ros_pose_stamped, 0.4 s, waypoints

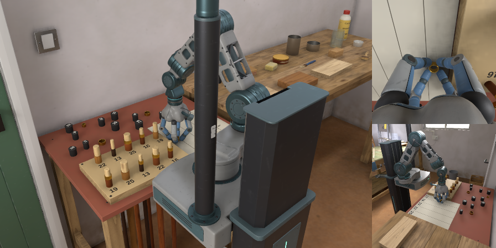R 409 -109 21, 0 0 -100, 72 69 0, 25, tips 0 -21 157, 21 0 157, 0 23 157, -23 0 157. Base. Camera -580 645 827, 66 -54 -51, -64 -77 -2
pose: {position: {x: 0.4090, y: -0.1087, z: 0.0207}, orientation: {x: -0.393, y: -0.920, z: 0.001, w: 0.002}}
gripper: {position: 0.0249}
thumb: {thumb_x: 0.0000, thumb_y: -0.0208, thumb_z: 0.1575}
index: {index_x: 0.0213, index_y: 0.0000, index_z: 0.1575}
middle: {middle_x: 0.0000, middle_y: 0.0231, middle_z: 0.1571}
ring: {ring_x: -0.0233, ring_y: 0.0000, ring_z: 0.1570}
base: {forward: 0.0000, left: 0.0000, turn_left: 0.000}

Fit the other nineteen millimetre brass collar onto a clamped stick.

pose: {position: {x: 0.4096, y: -0.1081, z: 0.0411}, orientation: {x: -0.393, y: -0.920, z: 0.001, w: 0.001}}
gripper: {position: 0.0056}
thumb: {thumb_x: 0.0000, thumb_y: -0.0146, thumb_z: 0.1558}
index: {index_x: 0.0132, index_y: 0.0000, index_z: 0.1548}
middle: {middle_x: 0.0000, middle_y: 0.0159, middle_z: 0.1545}
ring: {ring_x: -0.0168, ring_y: 0.0000, ring_z: 0.1552}
